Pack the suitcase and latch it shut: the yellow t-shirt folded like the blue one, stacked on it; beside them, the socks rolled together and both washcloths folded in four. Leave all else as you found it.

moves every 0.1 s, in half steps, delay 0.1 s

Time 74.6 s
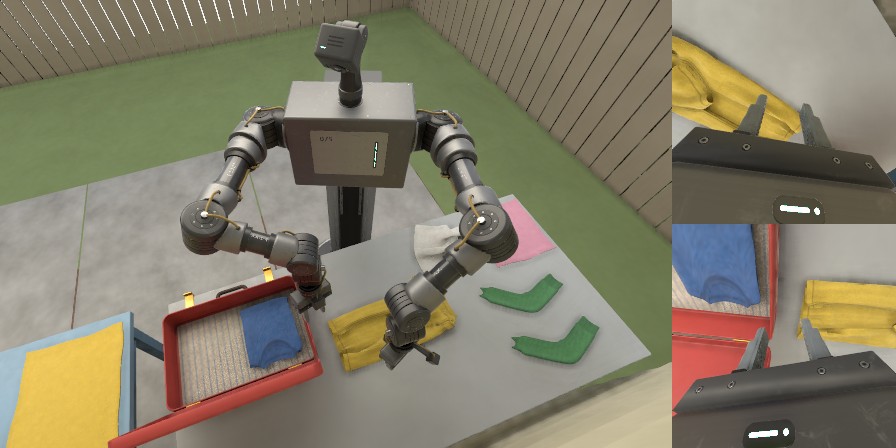C555 R482749340503597477582510557046e424657358 L536750307502599489424495436047e577651347

R528518515498512487500 L446522506497528493500
R526518511498514489500 L446524508497526493500
R525520509498514491497 L448524509497520495497
R523524508497512493500 L445526510498516498500
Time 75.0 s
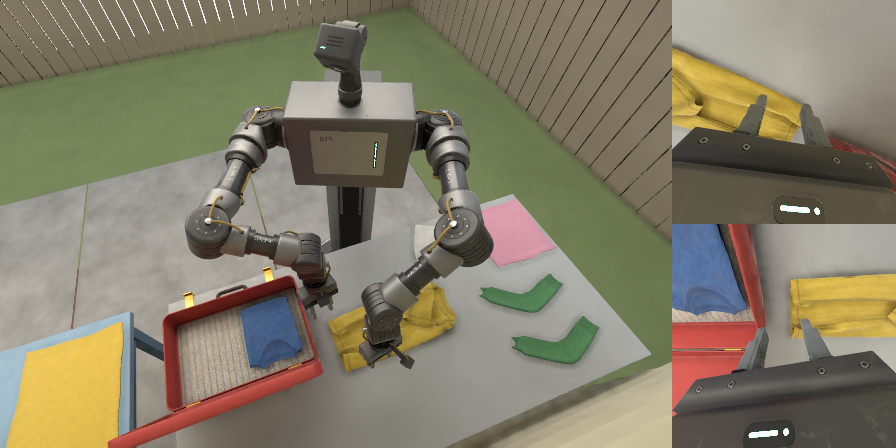C555 R487753343508597475587505549043e426662358 L525755308505599487413497450044e565654347

R521530506497512495500 L443526510500514498500
R520534504497512495500 L443530512500512498500
R520536504497512495500 L445532512500512498500
R516538503497512495500 L451534511500512498500
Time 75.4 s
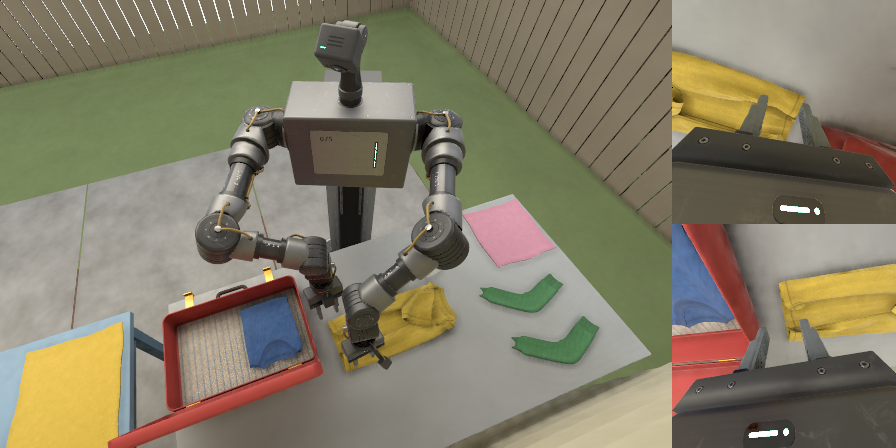C555 R491759344509596473591503541043e429668358 L514761310505599487409499458044e554660349

R512540500497512495500e512534502 L457534510500512500497
R509544498499510496500e507532503 L466538506500512500497e466542508
R505548497500508498500e505534505 L473542503500510500497e474548509
R503548494500506498500e501540506 L481544503e478550510
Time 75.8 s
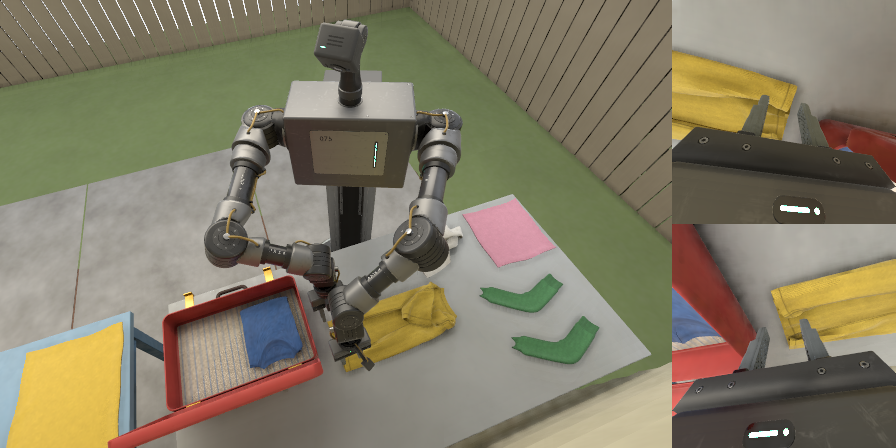C555 R493767344510595471594501535043e431674358 L507768312504599487406500465041e548665350

R501548496e501536506 L486542501500504500500e480546510
R499538496498502498500 L492534500e486538510
R500526498 L496524499498502500500e493528507
R500514498500502500500 L498512500
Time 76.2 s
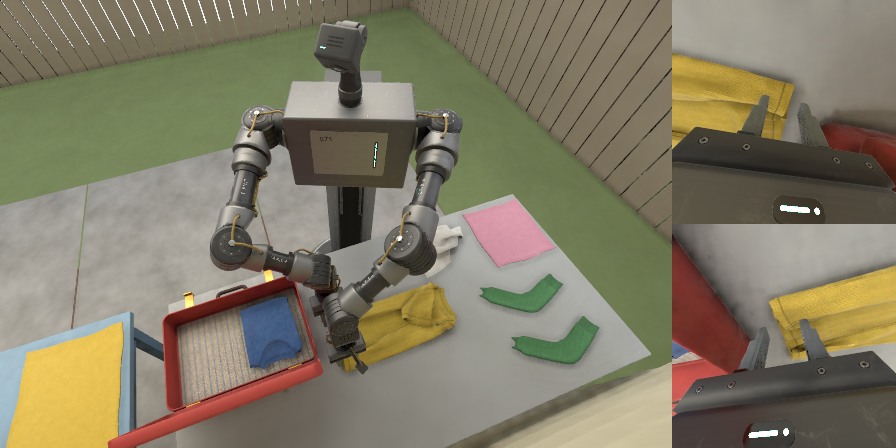C555 R493776342510595471595500533043e431681360 L504776312504599487405500467041e543676353

hold
hold
hold
R500508502501498496500 L502508498503500496500
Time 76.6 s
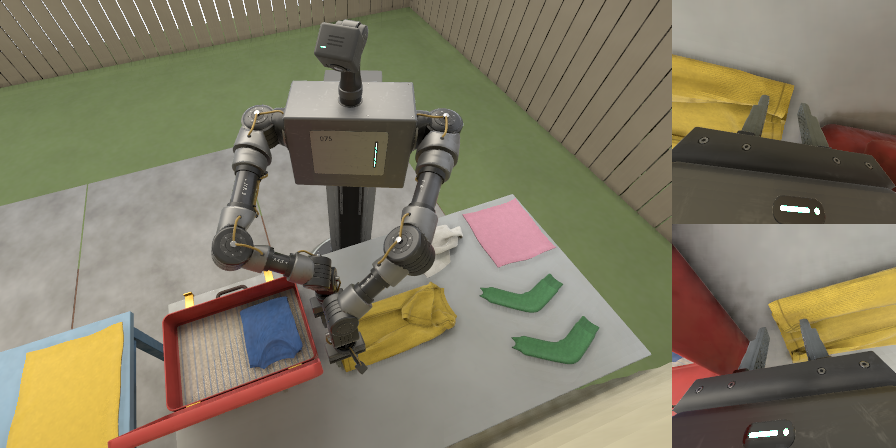C555 R494777342510595471595500532043e432682360 L504777312504599486405500468041e543676353

R502526502501496492500 L504526499504500491500
R502540502502496490500 L504540499504500491500
R502540502 L502540498
R502528500500500498500 L503528496
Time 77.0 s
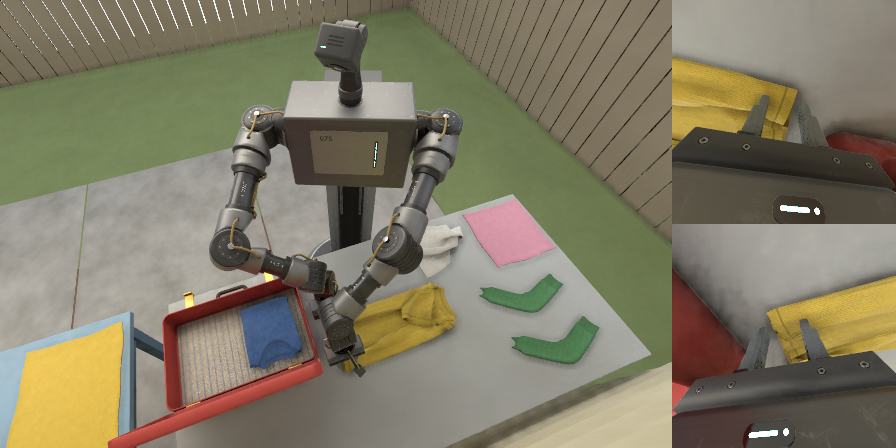C555 R494782343515595472594495534043e429686361 L505782311509599489406505468041e537681357

R504516501 L503516496
R504506501 L502508498
R500504500 L500506498
R498506498 L500506500500500498500
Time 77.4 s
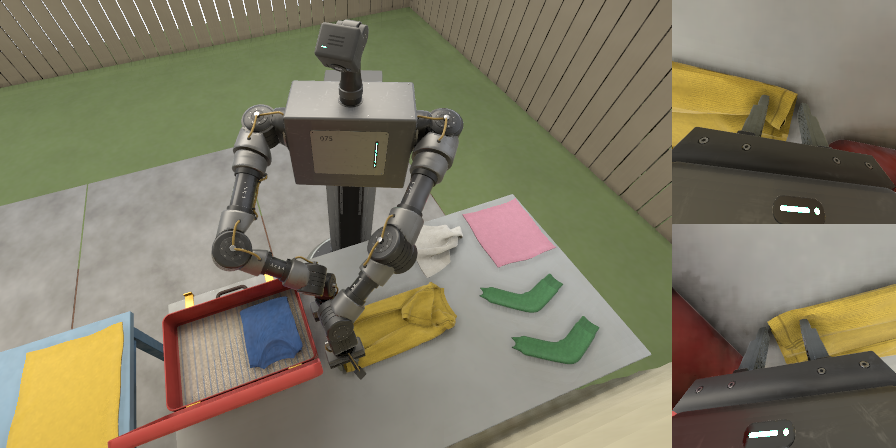C555 R494785343515595472594495534043e429689362 L505785311509599489406505468041e534686359

L500504500
R500506498
L500506500
hold
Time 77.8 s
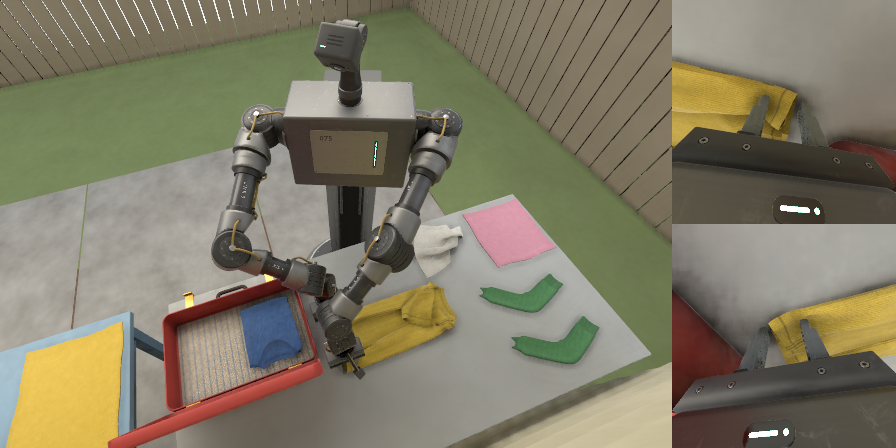C555 R494786343515595472594495534044e429689362 L505785311510599489406506468041e533686360

L500506500
R500506500500500500493 L502506500500500502496
R502506500 L504506501
R504506501500500502488 L506506501500500500490
R506506501 L504506501500500500500
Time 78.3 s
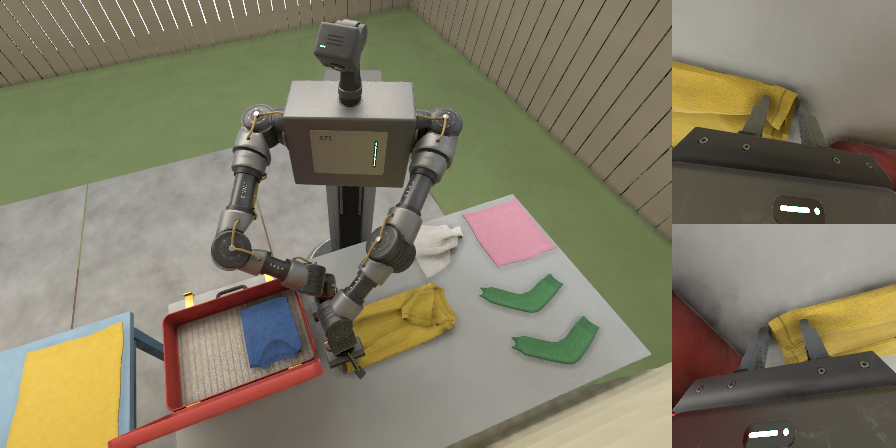C555 R494786343516595472594494534042e429689362 L506786311510599489406506467037e534686359

R504506501500500502495 L504508501500500500495
R504506501 L506506501
R504506501502500500494 L506506501500500502495
R506506501
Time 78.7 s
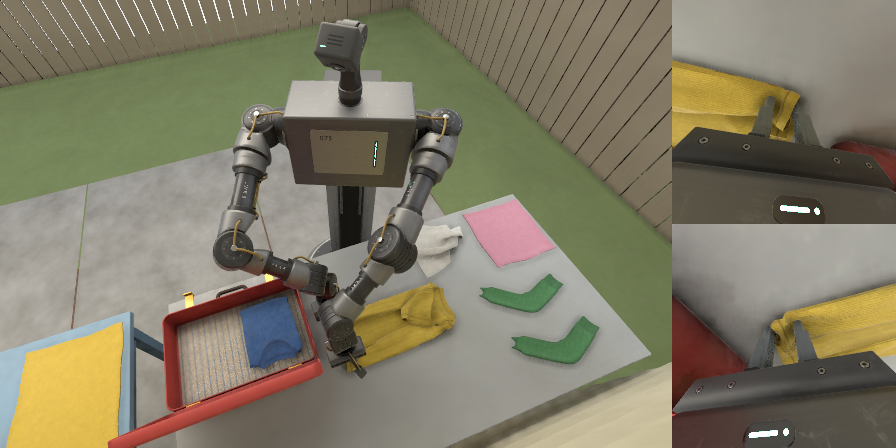C555 R495786343515595472594495534026e430690362 L507785311510599488406506468026e535686359

R506506501500500500495 L506506501502500502494
R506506503 L506506501502500500500
R506506503500500502495 L506508501500500500495
L506506501
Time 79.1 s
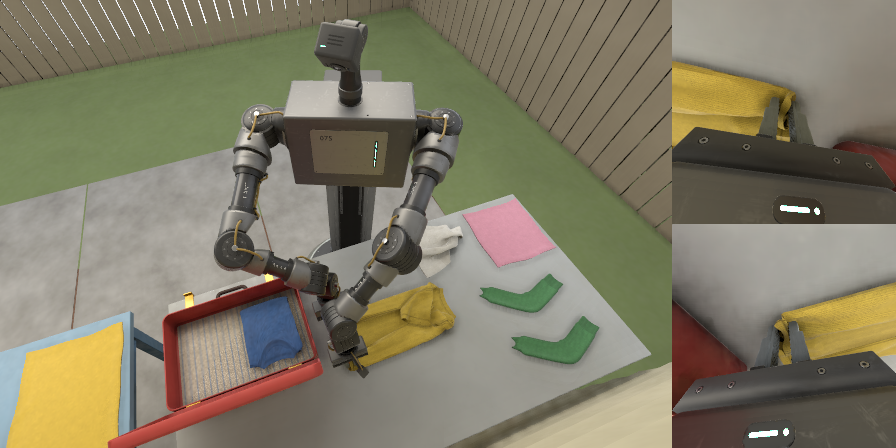C555 R496785343516595472594494534016e430690362 L508785312509599489406505467015e537685357

R506506501502500500497 L506506501500500500497
R506506501 L506506501
R506506501 L506506503500500500495
R506506503 L507508503
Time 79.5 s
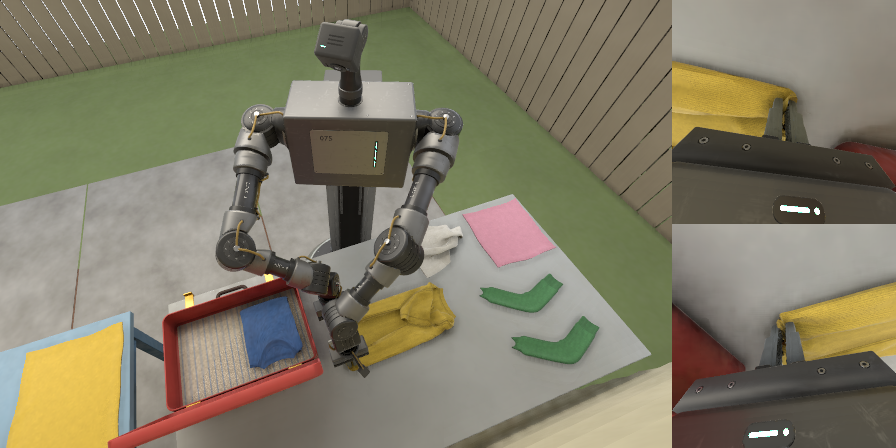C555 R497785344515595472594495534007e432690362 L509785312510599488406506467003e539684356

R506506503
L504506501
L504506501
hold
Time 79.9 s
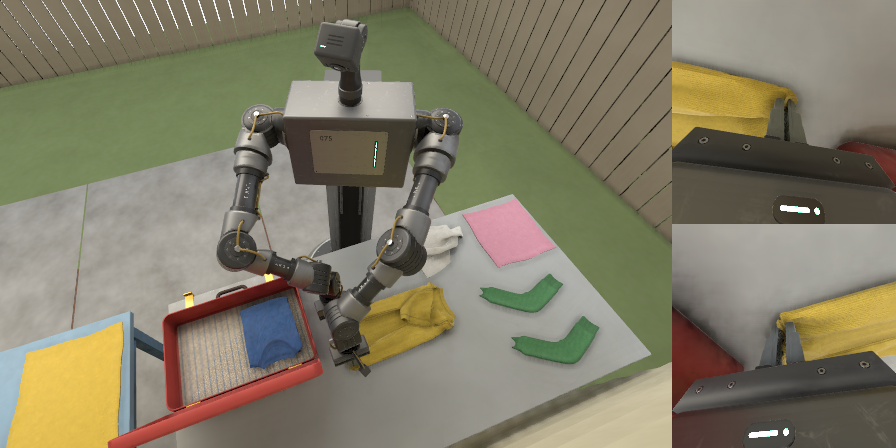C555 R498785344515595472594495534007e432690362 L509785312510599488406505467003e540684356

hold
hold
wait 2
R504498501500500502500 L504500501502500502500
R506492501499500504500 L504494501
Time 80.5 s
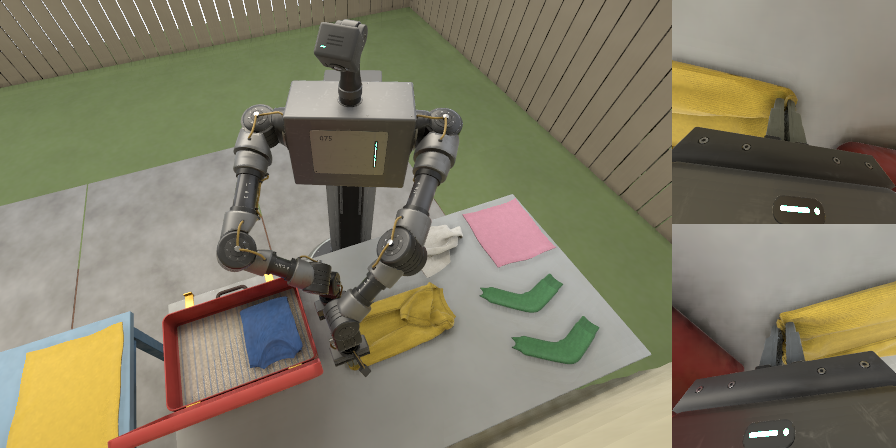C555 R498785344515595472594495534007e432690362 L509785312510599488406505468003e540684356

R510480502499500506495 L508484501501500504500e537490487
R511470504499502506500 L507472503501500506500
R515464507499502506500 L511464504500500508500
R519464508 L513462507500502508500
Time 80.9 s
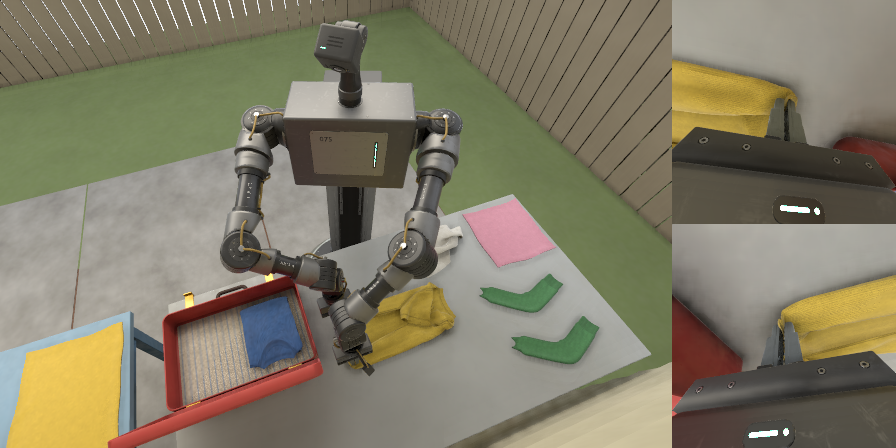C555 R500780345511595471594499533004e437687360 L511780313506599489405502468003e549680352

R525466509499498504500 L517464507503504505500
R529468509 L519468508504506503500
R534470513500498502500 L523470508504506501500
R536472513500496500500 L526472511504506501500
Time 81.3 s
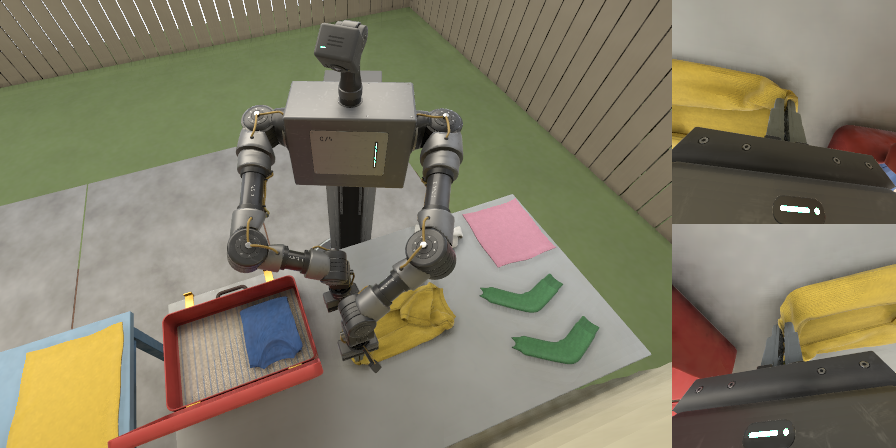C555 R506773346510595471594500534004e443683359 L515774314503599490404500471003e558674349

R540474514e538480495 L526474511504508501500
R538478513500496500500 L524478511504508501500
R538480513502496500500 L524482511504508501500
R538482513502496500500 L527482509504508501500
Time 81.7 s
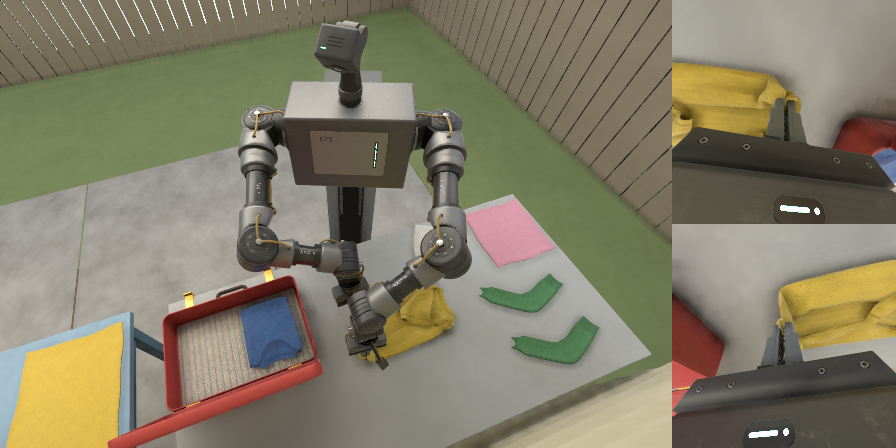C555 R513769349511595471593500536004e449680358 L519769316502600492403500476003e563670348

R540484514502496500500 L528484511504508501500
R542486514502496502500 L528486511502508498500
R541488512500496502500 L526488511502508500500
R535490511500496500500 L522492510502508500500
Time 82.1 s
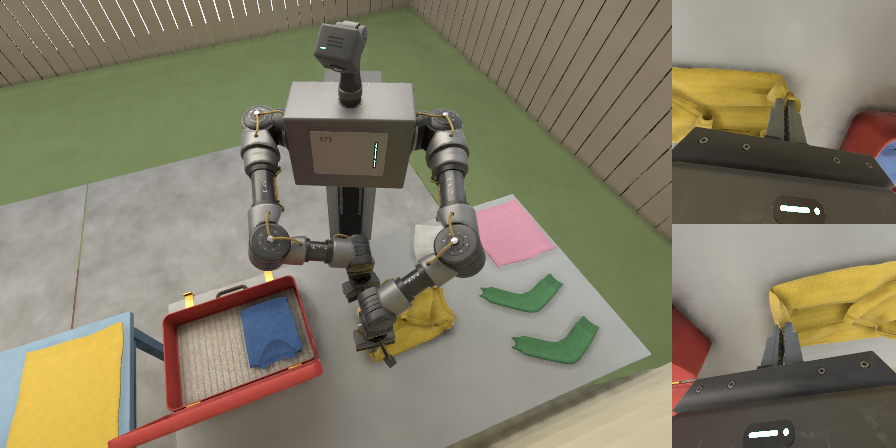C555 R521766351511596473592500539004e456679359 L525766318502600494402501481003e570667347

R525494509 L519494508502506500500
R517496505500498500500 L513496507
R509498504 L506498503502502500500
L502500500
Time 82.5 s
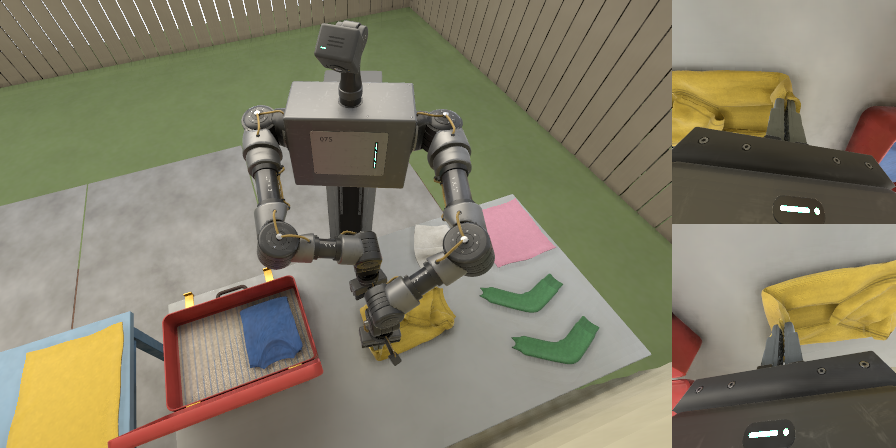C555 R526765353511596473591500540004e462678359 L528765320501600495401501484003e575666346

hold
hold
hold
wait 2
B500500508
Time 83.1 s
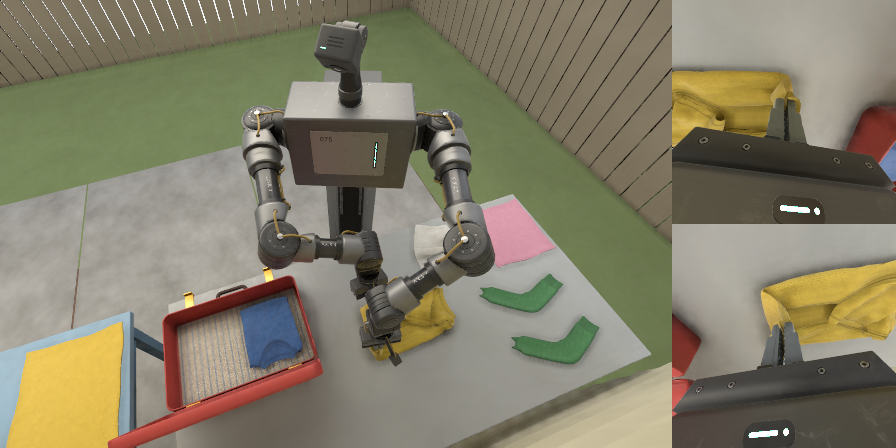C555 R526765353512596473591500540004e462678359 L528765320501600496401501485003e575666346

B500500524
R502500500 L504500501 B500500542
R506500501 B500500555
B500500565
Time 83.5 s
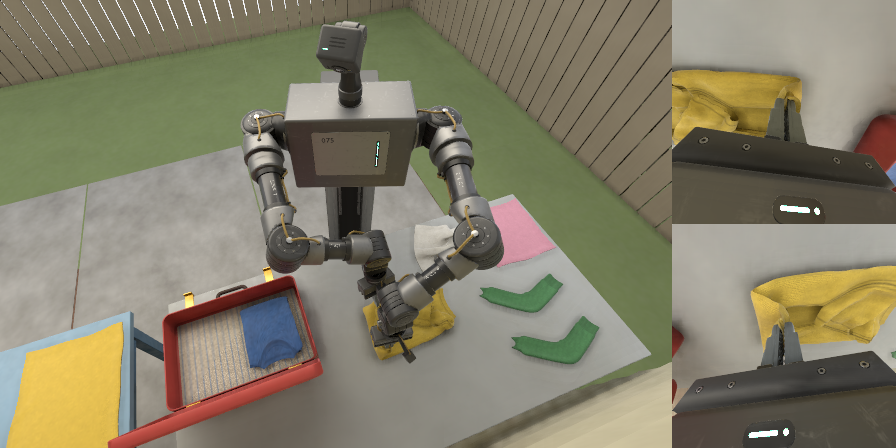C555 R535765355514596474588500548004e469678357 L540765322502600496403501477003e582666351

R504500503 B500500571
R500500502500498500500 L500498502500498500500 B500500571
L500498502 B500500565
B500500557
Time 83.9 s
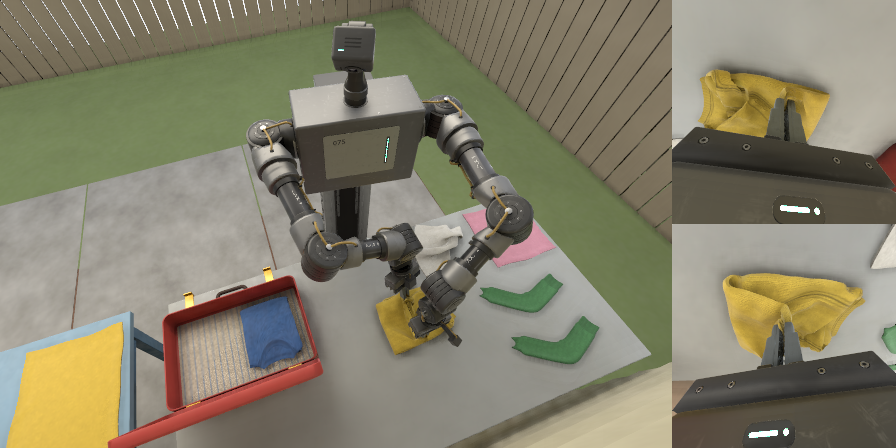C555 R557765362519596477576500565004e491678351 L568765330502600496410501457003e603666367

L498500500 B500500544
B500500527
L496500499
R494500497 L494500497
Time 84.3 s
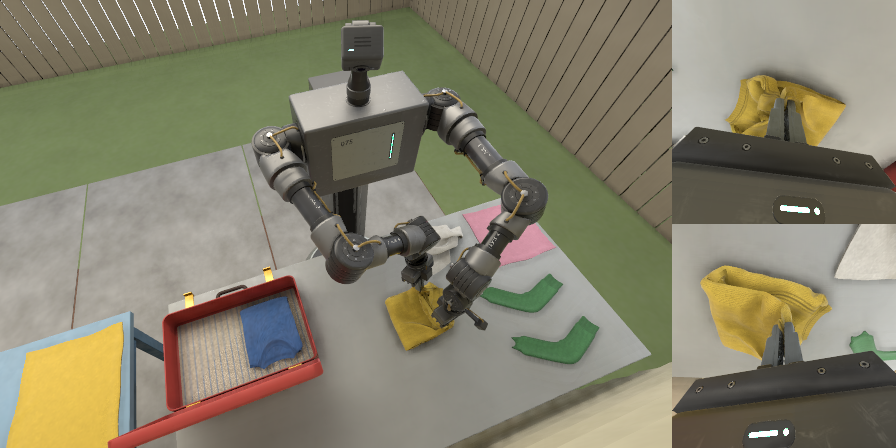C555 R568765368521596480569501573004e506678349 L583765338503600497415500447003e615666380

L494500497
hold
L502500502500502500500
hold
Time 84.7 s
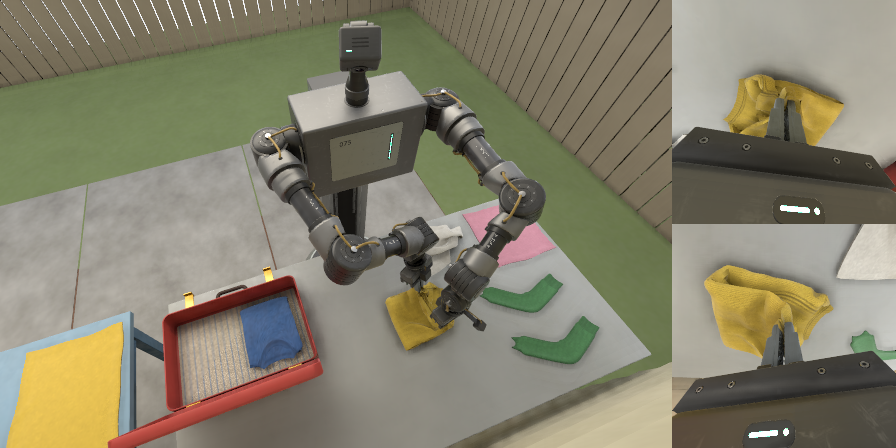C555 R567765367521596480569500573004e506678349 L582765337503600497415501448003e615666380

L500498500500500500500
hold
hold
hold
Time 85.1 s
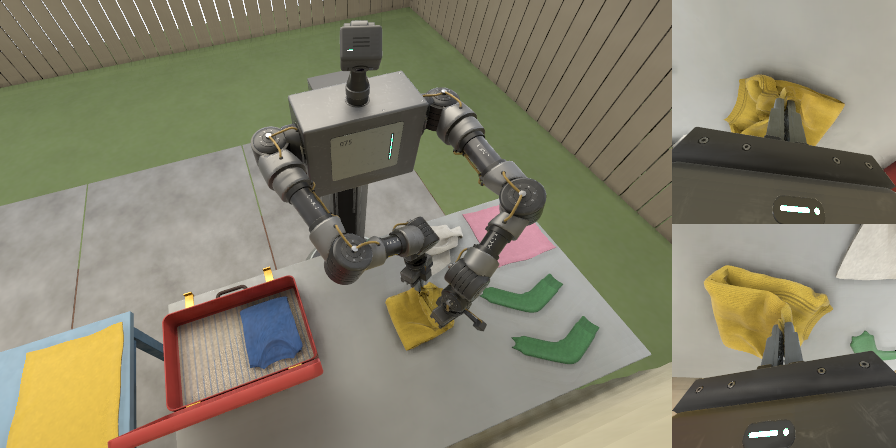C555 R567765367521596480569500573004e506678349 L582765337503600497414501448003e614666380

R506500503500500500500 L504500503500502500500
R509500504500502500500 L506502503500504500500
R517502507502504500500 L509504504500506500500
R522504510502506502500 L511504506502506502500
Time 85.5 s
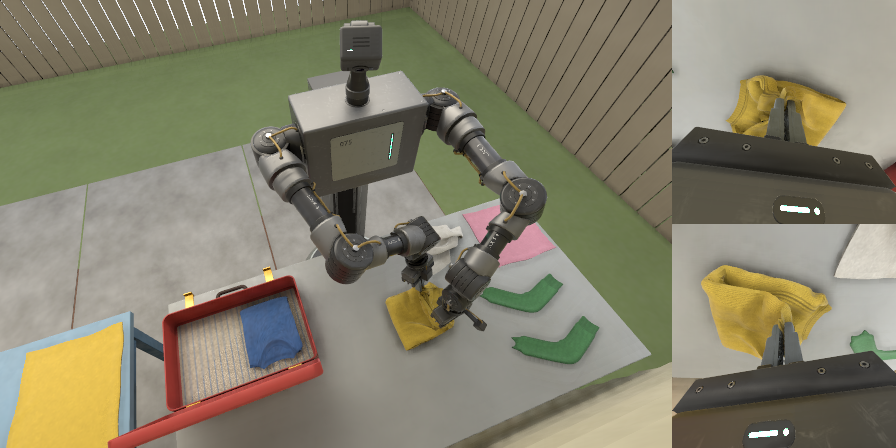C555 R569765368521596480570500572004e507679350 L583765338503600497413501451003e615666380

R526506513502508502500 L515508509502508502500
R528508511502508502500 L517510509502510502500
R526510511502508502500 L519514510502512502500
R524512511502508500500 L517514507502512502500
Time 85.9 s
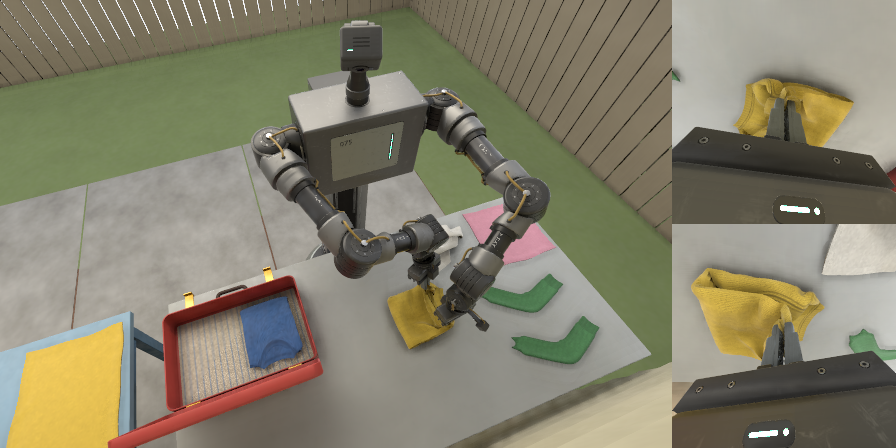C555 R574767370518596480574500567004e513680355 L586767339501600498410500457003e618666381

R524514511502506500500 L517518509502510500500
R524518511502504500500 L517520509502510500500
R522522510502504502500 L517524509502510500500
R521524510502504500500 L517524509502510500500
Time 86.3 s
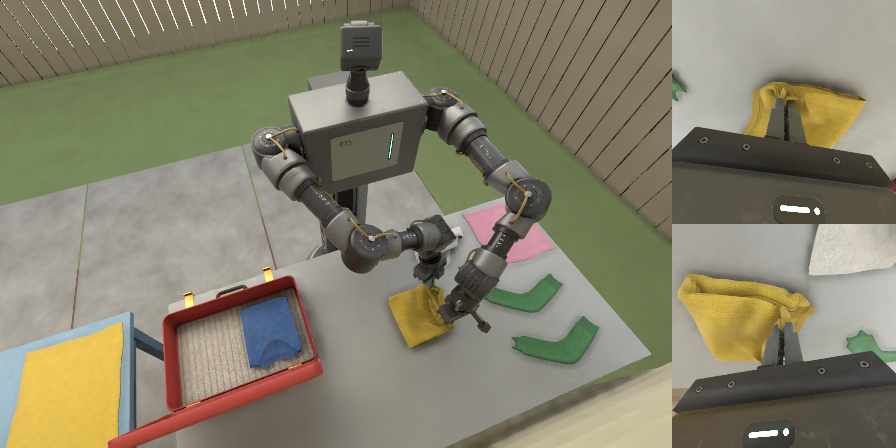C555 R579771372516597481577500564004e518683359 L589772341501600499407500463003e620669382

R517526507500504500500 L511526508500508500500
R511528506500504500500 L507528505500506500500
R507528503500506500500e507528518 L503526505
R506524503e503530515 L504522503
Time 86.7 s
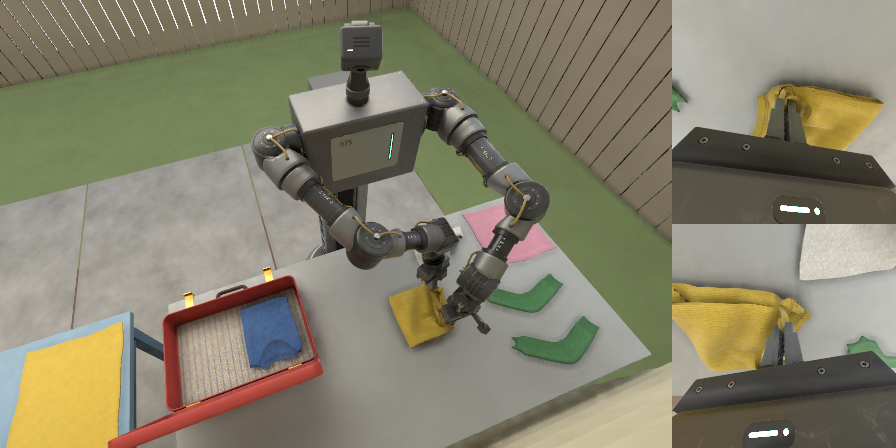C555 R582776373515597481579500562004e520687363 L591777342500600500405500467003e620672383

R504520503500504500500e498524510 L502516502
R502514502 L500514502
hold
R500502500
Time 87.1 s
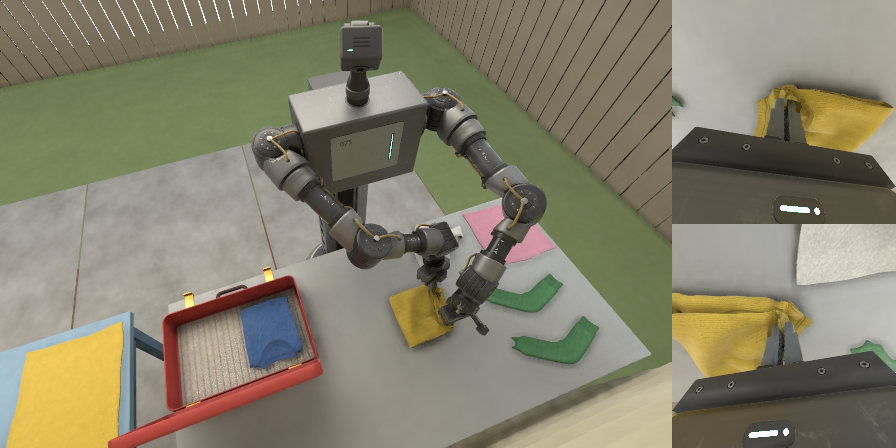C555 R582779374515597481580500560004e520691365 L592780343501600500405500467003e620674383

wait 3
R496500497500502500500 L496500497500502502500 B500500501
L494500497 B500500504
R494500497 L493500497500502500500 B500500508
R494500497500502500500 L493500495 B500500512
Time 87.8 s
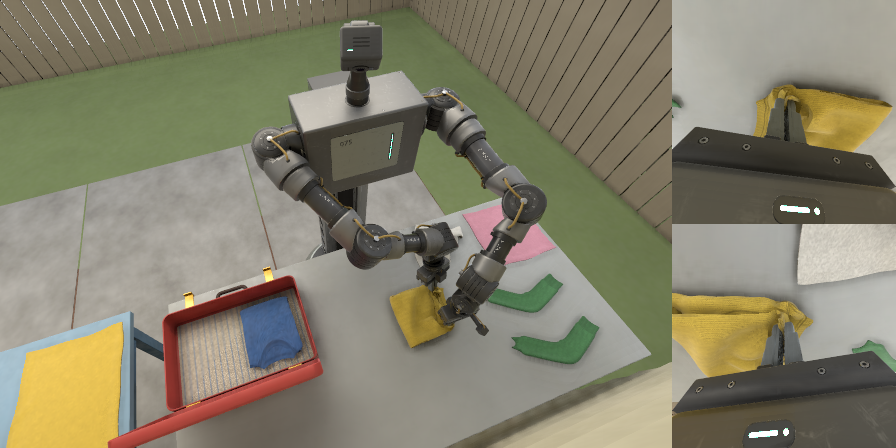C555 R582779374515597481580500560004e520691365 L591780343500600500405500468003e620674383

R491500494 L489500492500502500500 B500500515
R487500492500504500500 L483500491500504500500 B500500517
R484500487500504500500 L476500485500506500500 B500500519
R479500482500506500500 L473500483500508500500 B500500521
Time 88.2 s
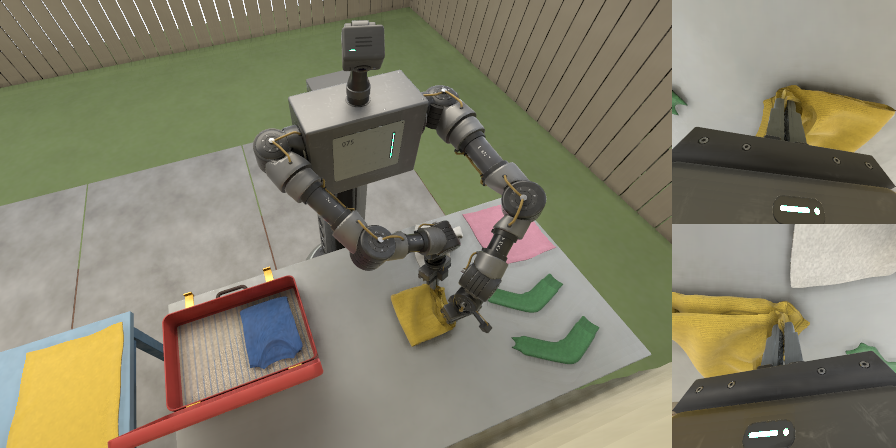C555 R584779375515597481579500562004e523691364 L594780344500600500406500465003e621674387

R477500481500508500500 L469500480500508500500 B500500522
R475498481500508500500 L468500478500508500500 B500500523
R475500479500508500500 L464500475500508500500 B500500523
R473500479500508500500 L464500475500508500500 B500500523
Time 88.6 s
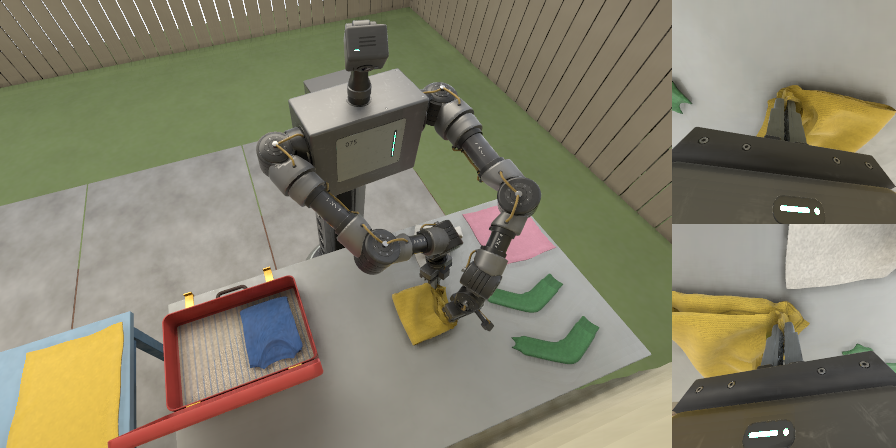C555 R585779376516597481578500563004e526692360 L596780346500600500407500464003e618675391

R471500478500508502500 L462500475500510500500 B500500522
R471500478500508500500 L462500475500510500500 B500500521
R474500477500508500500 L464500477500508500500 B500500518
R475500479500508500500e475514481 L468500478500508500500 B500500515
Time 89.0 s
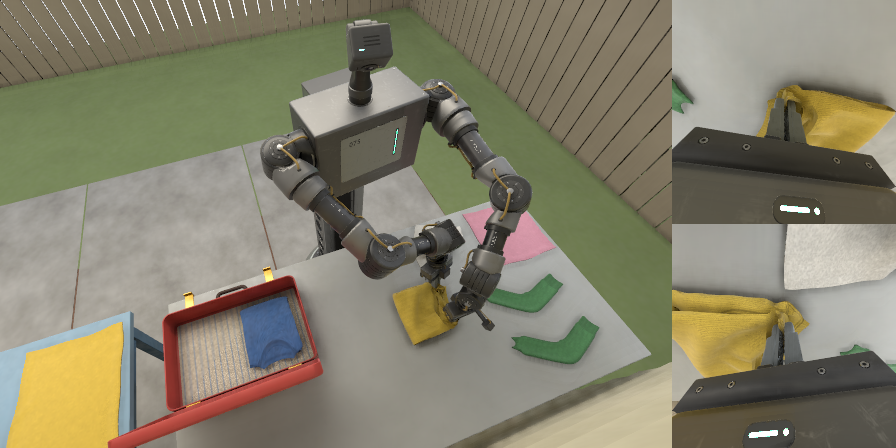C555 R586779376515597481578500563004e528692357 L596780346500600500406500465003e615676393

R477500481500508500500e474522485 L470500478500508500500 B500500513
R479500484500506500500e476522487 L471500480498506500500 B500500510
R482500486500506500500e483512491 L476500485498504500500 B500500506
R486500489e489506492 L482500488500504500500
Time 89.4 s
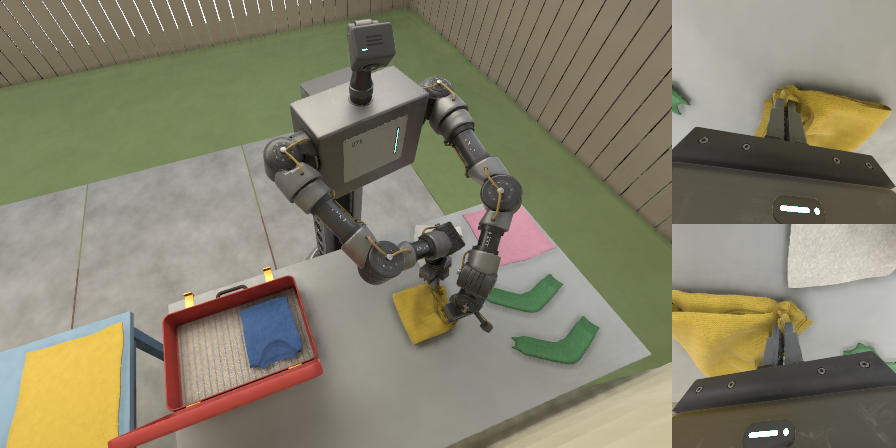C555 R584779375515597481579500562004e527696354 L594780344500600500406500466003e609677394

R489500492500504500500 L486500489500504500500
R491500492 L489500492500504500500
R495500495 L493498495
R496500497 L494500497
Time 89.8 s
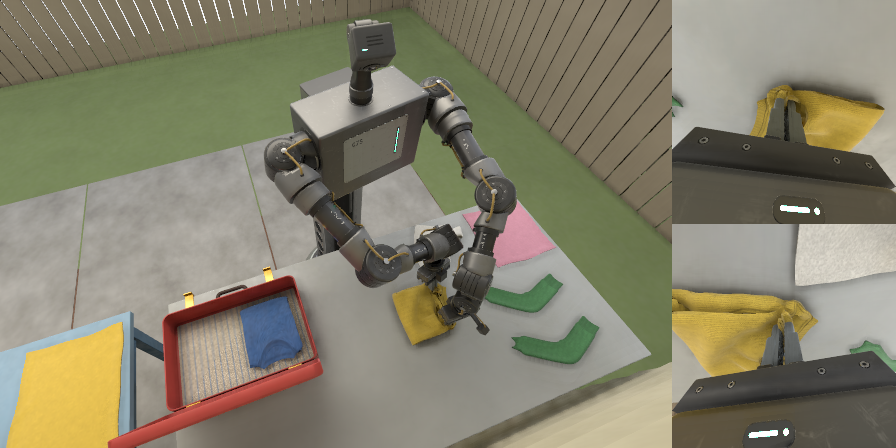C555 R582779374515597481580499560004e525696353 L592780343500600500405500468003e607678393

L498500500
hold
hold
R506500503500498500510 L506500503500500502510
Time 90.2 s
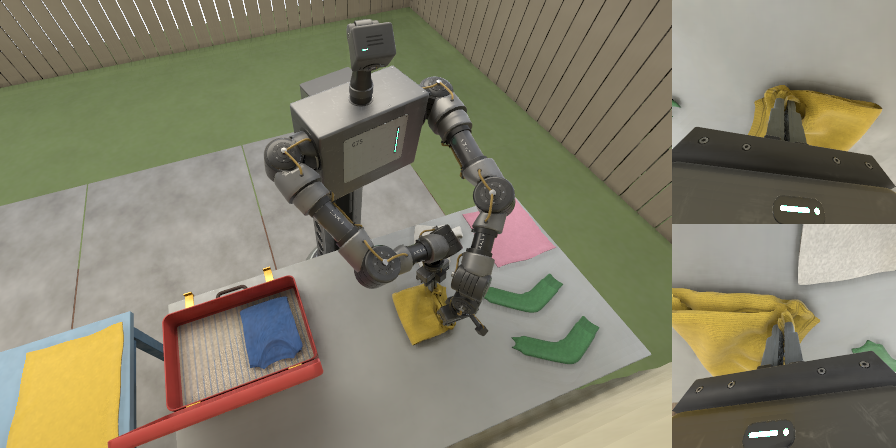C555 R582779373515597481580500560004e525696352 L591780342500600500405500468003e606678393

R511498506500496500520 L511500506499500504521
R513498508500494500500 L515500507499500504500
R513498508500494500532 L515500507497500504522
R513500508500494500500 L513498507497500506500
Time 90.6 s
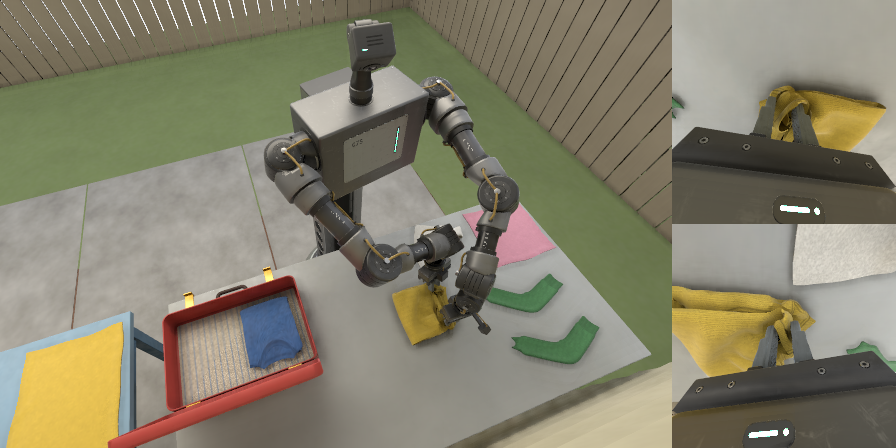C555 R584779375515597481578499563034e526696354 L594780344498600499405498468036e610677394

R513500507500494502510 L511498506499500506508
R511500504497494506500 L511500506499500508500
R510502502496496511506 L509502506496500511506
R508504501495498517500 L509504506495500515500
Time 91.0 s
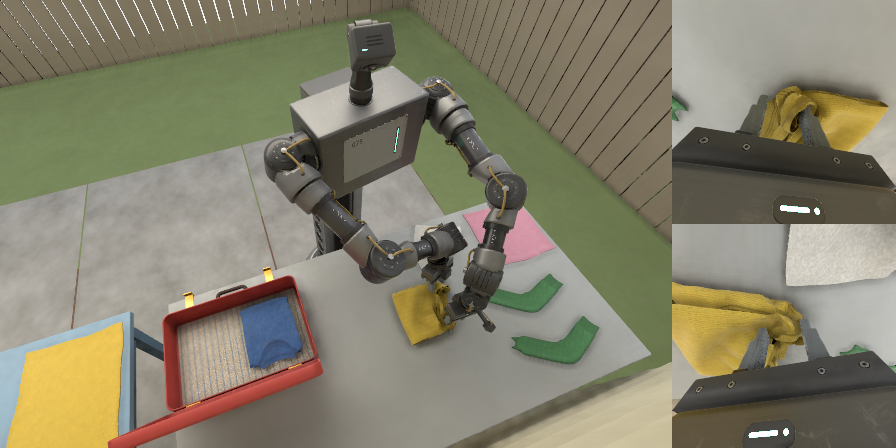C555 R586779375514597481576502565050e528696356 L595780345494600498405493468050e614677396

R506504501492500519506 L507506505495500517506
R506506501492500521500 L504508503495500517500
R504506499492500519500 L504506503495500517500
R502504498495500513500 L500504502
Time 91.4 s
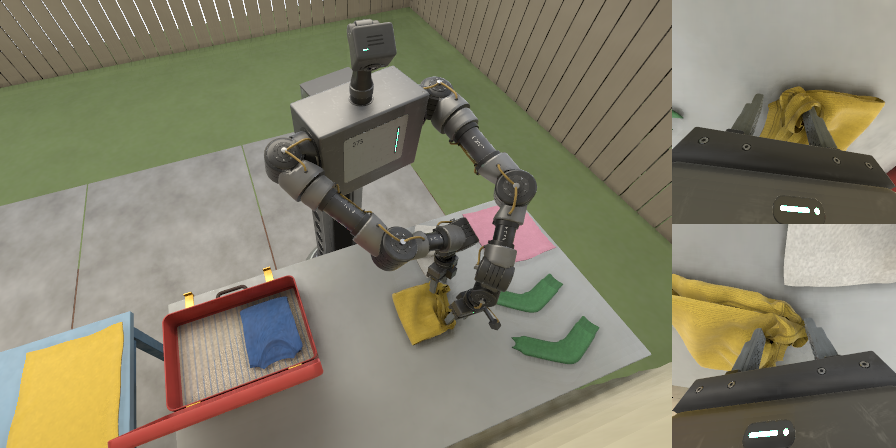C555 R588781376499597476574517565056e539693367 L597781346481598494407480469056e623679401

hold
L498500500
hold
hold
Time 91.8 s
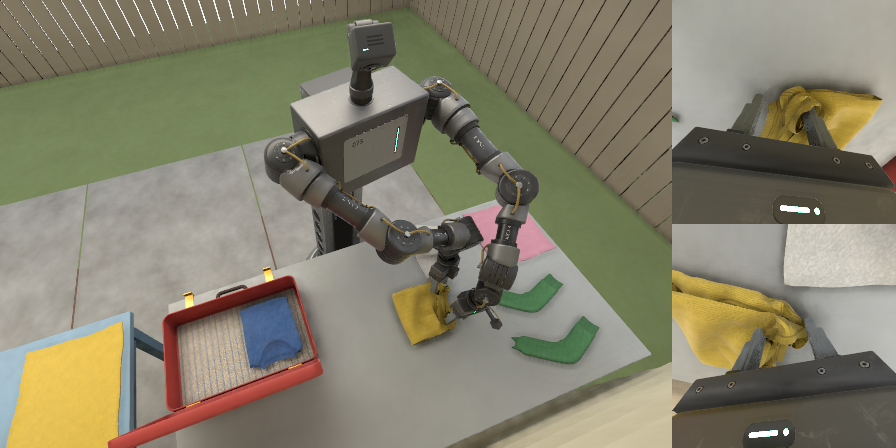C555 R588781375497597475573519565056e540693369 L597781346479598493408478469056e624680402

hold
hold
hold
hold
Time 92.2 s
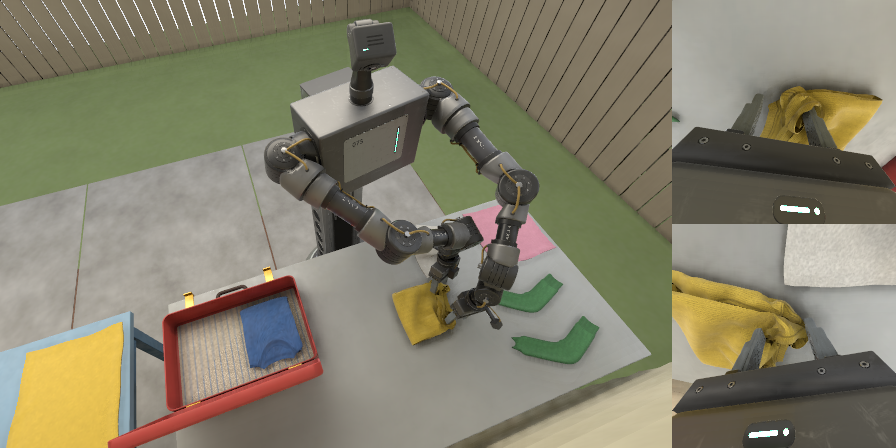C555 R588781376497597475573519565056e540693369 L597781346479598493408478469056e624680402

R498504500 L498504500
R498510498500502500500 L498510502498498500500
R499516496 L497514504
R501516496 L497514504
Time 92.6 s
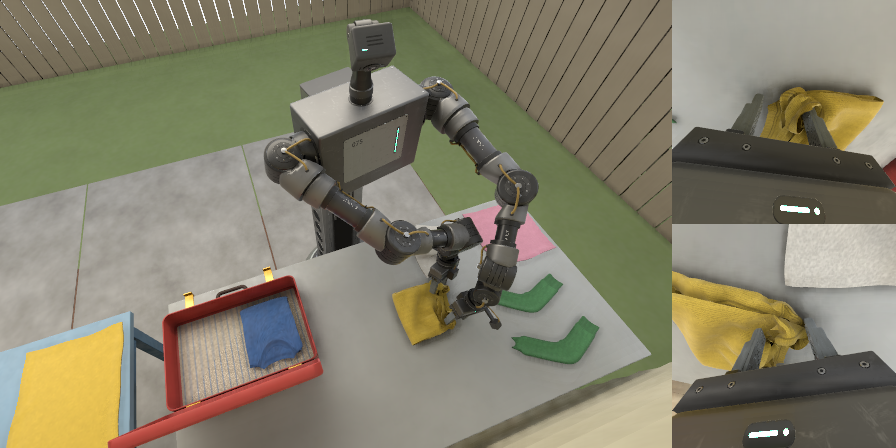C555 R588782375496597475574519564056e540694369 L597783346479597492408478468056e624680402

R500512498 L496514501
R498508498 L496510501
R498506498 L498508500
R500506498
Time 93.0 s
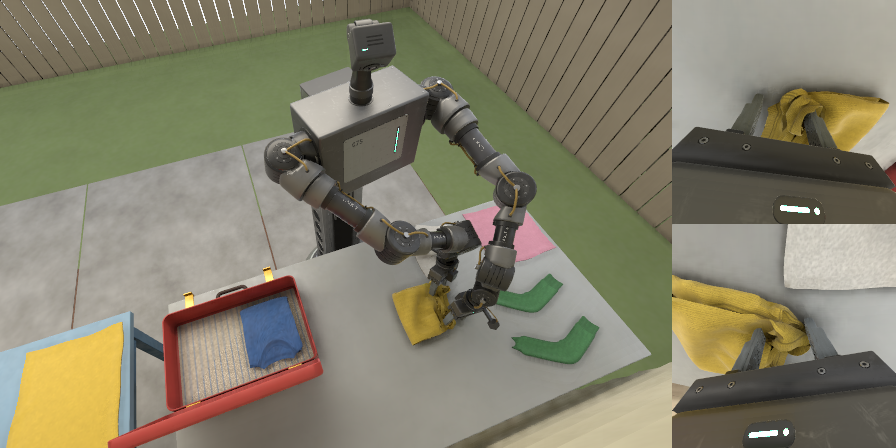C555 R587784375496597475574519564056e540695370 L596785346479597492408478468056e623682402

R500506498
R500506498500500500503
R500506498500500500503 L498506500
R500506498500500500503
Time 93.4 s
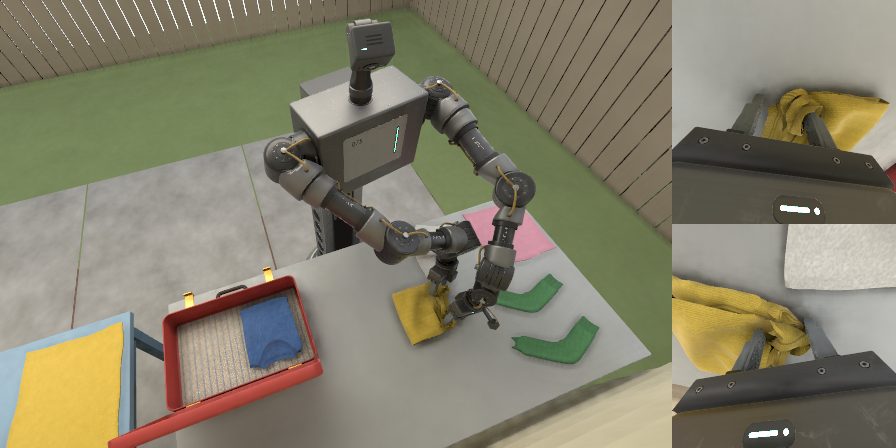C555 R587785374497597475574519564058e539695370 L596785346479598492408478468056e623682402

R502506500
hold
R502504500500500502493 L498506500500500502494
R500504498 L496504499
R498504498500500500490 L494504499500500502488
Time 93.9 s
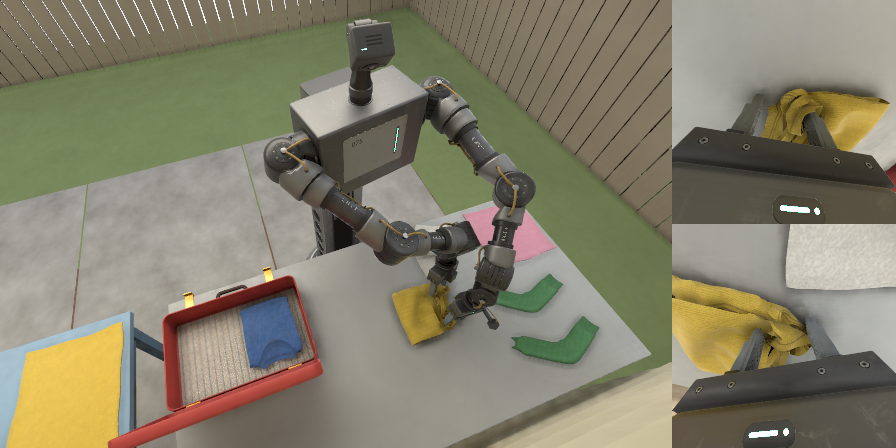C555 R587785374496597475574519565058e539695370 L596785346479598492408478468050e623683402

R495504495498500500493 L492504499
R493502493498500500490 L493502497500500500493
R493502495 L491502496
R495502495500500500493 L494502499500500500494
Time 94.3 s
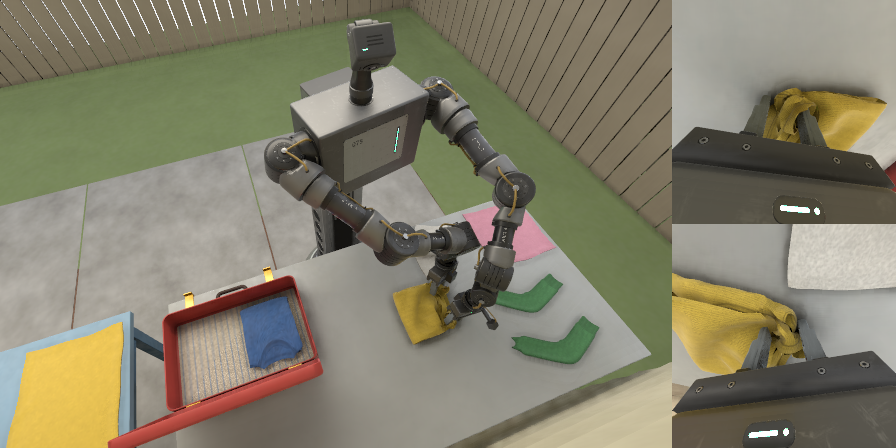C555 R587785374497597475574519565039e539696369 L595785346479597492408477468037e622683402

R497502495 L494504499
R497502495500500500493 L496504499500500500493
R497504495 L494504499
R495504495502500500494 L494504499500502498494
